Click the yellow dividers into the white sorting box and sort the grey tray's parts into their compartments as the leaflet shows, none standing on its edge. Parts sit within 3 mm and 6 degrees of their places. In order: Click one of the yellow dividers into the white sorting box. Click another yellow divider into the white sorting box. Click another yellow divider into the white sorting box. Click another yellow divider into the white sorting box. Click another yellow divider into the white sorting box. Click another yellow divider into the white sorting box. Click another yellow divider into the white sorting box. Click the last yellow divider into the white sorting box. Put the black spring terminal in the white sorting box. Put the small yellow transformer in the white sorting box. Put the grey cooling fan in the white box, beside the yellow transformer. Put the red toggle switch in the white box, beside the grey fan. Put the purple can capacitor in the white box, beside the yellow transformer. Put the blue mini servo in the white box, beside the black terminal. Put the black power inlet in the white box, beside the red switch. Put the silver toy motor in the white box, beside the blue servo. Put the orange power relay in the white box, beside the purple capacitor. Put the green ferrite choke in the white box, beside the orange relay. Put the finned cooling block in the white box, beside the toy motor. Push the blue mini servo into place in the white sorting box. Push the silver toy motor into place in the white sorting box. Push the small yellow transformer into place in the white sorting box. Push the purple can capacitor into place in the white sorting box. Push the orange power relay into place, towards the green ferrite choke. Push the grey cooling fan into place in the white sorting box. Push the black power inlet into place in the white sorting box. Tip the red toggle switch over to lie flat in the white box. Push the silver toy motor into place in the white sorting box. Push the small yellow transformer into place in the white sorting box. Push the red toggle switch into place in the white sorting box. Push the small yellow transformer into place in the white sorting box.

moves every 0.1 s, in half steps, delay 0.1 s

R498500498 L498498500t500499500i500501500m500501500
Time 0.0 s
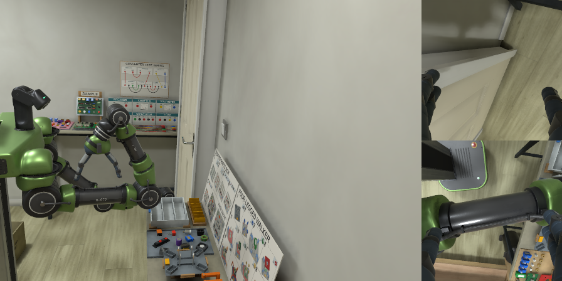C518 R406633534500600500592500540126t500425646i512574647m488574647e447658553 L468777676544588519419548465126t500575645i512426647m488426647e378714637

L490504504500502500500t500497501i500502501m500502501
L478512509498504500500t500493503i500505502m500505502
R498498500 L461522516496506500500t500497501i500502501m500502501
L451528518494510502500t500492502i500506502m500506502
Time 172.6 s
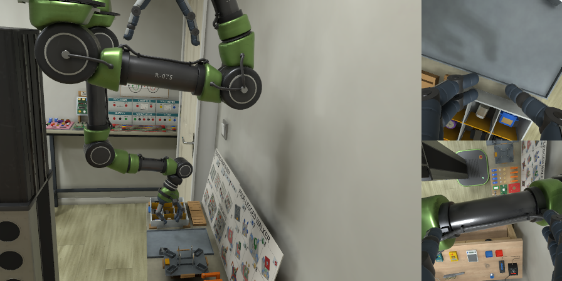C518 R472505443500600500599500517126t500425646i512574647m488574647e515531452 L472694560513599498415510448034t500526645i512475647m488475646e404611538

L494502384475402517500
L494502384478404520500
L495502391482408521500
L495502402486416520500i500499500
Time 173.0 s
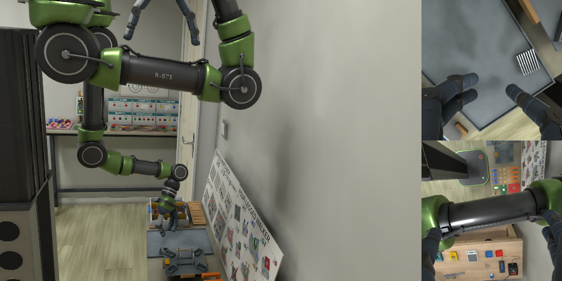C518 R472505443500600500599500517126t500425646i512574647m488574647e515531452 L471694540504599491459493409035t500527645i512475647m488474646e398611537

L495502422489432517500
L497500441492448511500
L500500466494470506500
hold
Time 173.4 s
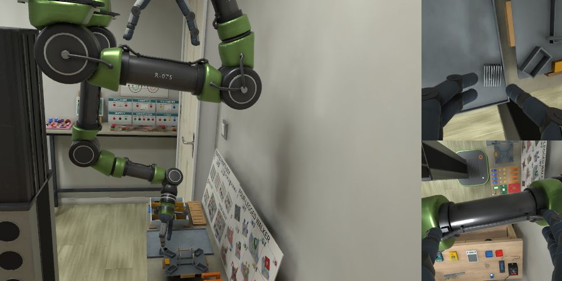C518 R472505443500600500599500517126t500425646i512574647m488574647e515531452 L470695528499599487493487401035t500527645i512474647m488474646e393611537

hold
L499500499
hold
L497502500500498500500
L497518500
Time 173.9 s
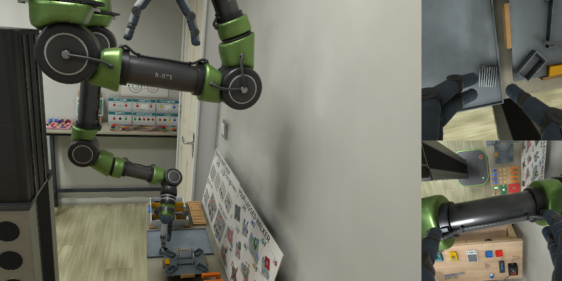C518 R472505443500600500599500517126t500425646i512574647m488574647e515531452 L470695528499599486494486401036t500527645i512474647m488474646e393611537

L499536501
L501548501
L500548503501498499500i500501500
L500530503506498497500t500496499i500503499m500502499
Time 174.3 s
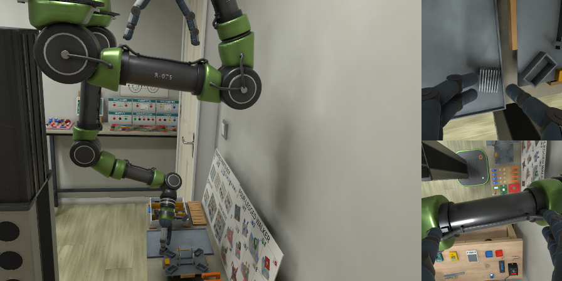C518 R472505443500600500599500517126t500425646i512574647m488574647e515531452 L470701528499599486495486401035t500527645i512474647m488474646e396611537

L499512504510498499500t500493499i500506499m500505499
L499502504513500498500t500493498i500507498m500507498
L499498504516500498500t500493498i500506499m500506499
L497500506516500498500t500504501i500498501m500499501
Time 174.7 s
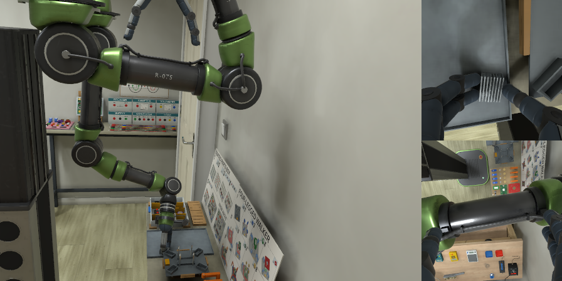C518 R472505443500600500599500517126t500425646i512574647m488574647e515531452 L471704529500600492496492400025t500521644i512479646m488478645e395611537

L499502504516500498500t500505502m500498502
L500502506t500506502i500497501m500498501
Lt500502501i500499500
hold
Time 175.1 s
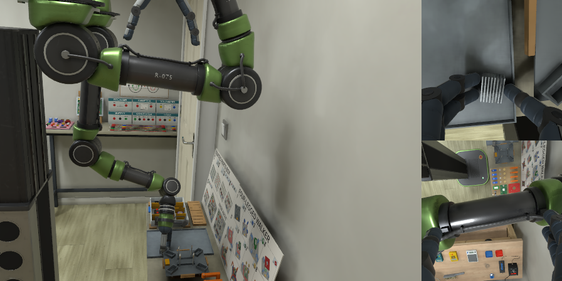C518 R472505443500600500599500517126t500425646i512574647m488574647e515531452 L471704530500600500496500400031t500525646i512476647m488476647e394611538

L499500499t500496500i500505500m500505500
Lt500494500i500505500
Li500505500m500506500
Lt500499500i500502500m500501500
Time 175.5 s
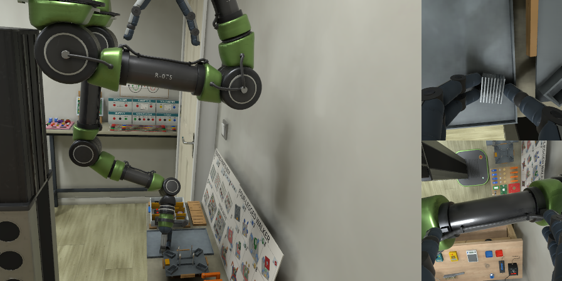C518 R472505443500600500599500517126t500425646i512574647m488574647e515531452 L471705530501600500496500400025t500522646i512479647m488479647e394611538

Lt500496499i500503499m500503499
Lt500493497i500506498m500506498
Lt500490496i500507497m500508497
hold
Li500508498
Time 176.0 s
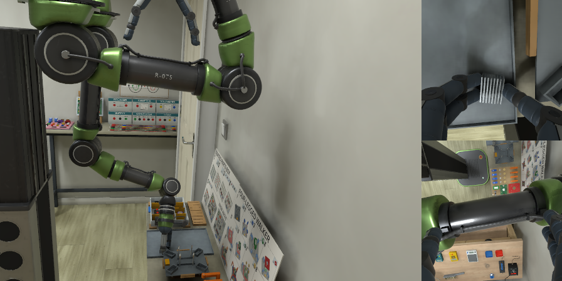C518 R472505443500600500599500517126t500425646i512574647m488574647e515531452 L471705530500600500496500400023t500521645i512480646m488480647e394611538

Lm500508498
hold
hold
L497478500
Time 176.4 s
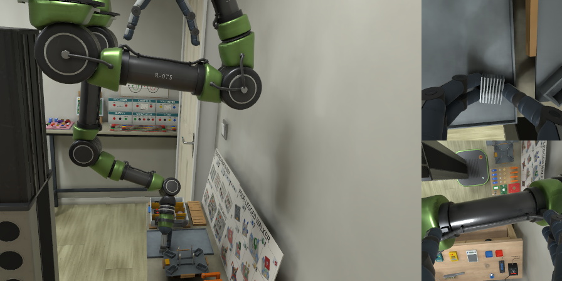C518 R472505443500600500599500517126t500425646i512574647m488574647e515531452 L471705530500600500496500400023t500521645i512480647m488480647e394611538

L499458504501502499500
L503442525501518493500
L509442554503538486500
L518458590508566480500
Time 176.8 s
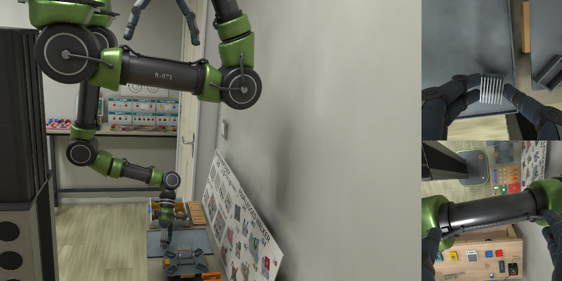C518 R472505443500600500599500517126t500425646i512574647m488574647e515531452 L471696535505600500486501401023t500521645i512480647m488480647e391610537

L525476620515586479500
L529490638520598486500
L531496645523602497500
L532500644520602511500
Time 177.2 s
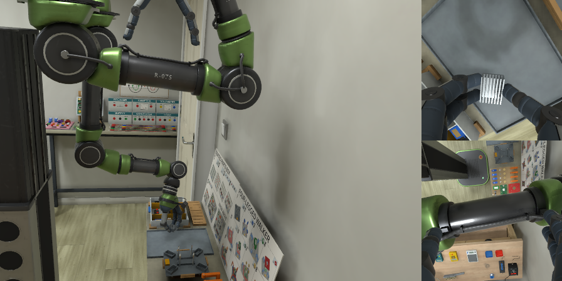C518 R472505443500600500599500517126t500425646i512574647m488574647e515531452 L477693558517598504436514425023t500521645i512480647m488480647e402611538

L531502640514598520500
L526504621507586524500
L522506597502572524500
L513512564499548521500
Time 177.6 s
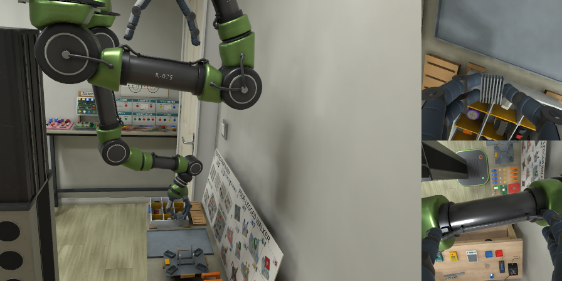C518 R472505443500600500599500517126t500425646i512574647m488574647e515531452 L482694580507600502405507471023t500521645i512480647m488480647e421610547

L507518535496526516500
L502516516
hold
hold
